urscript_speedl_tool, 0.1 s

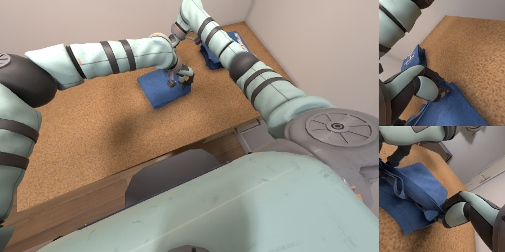R -68 450 467, -8 100 -4, -86 -9 -50, 1, tips 14 34 103, 18 47 105, 6 48 104. L 9 452 350, -8 100 -4, -86 -9 -50, 0, tips 14 -37 102, 18 -50 105, 4 -49 104. Base. Camera 1302, 6 94 34, 100 -6 0

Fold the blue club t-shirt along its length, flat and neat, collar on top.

speedl(in_tool([-0.003, 0.008, -0.013, 0.00, 0.00, 0.00]), a=5) # right
rq_move(255) # right
set_thumb([0.000, 0.000, 0.000]) # right
set_index([0.000, 0.000, 0.000]) # right
set_middle([0.000, 0.000, 0.000]) # right
speedl(in_tool([-0.005, 0.013, -0.015, -0.04, -0.02, 0.00]), a=5) # left
rq_move(255) # left
set_thumb([0.000, 0.000, 0.000]) # left
set_index([0.000, 0.000, 0.000]) # left
set_middle([0.000, 0.000, 0.000]) # left
set_base([0.000, 0.000, 0.00])
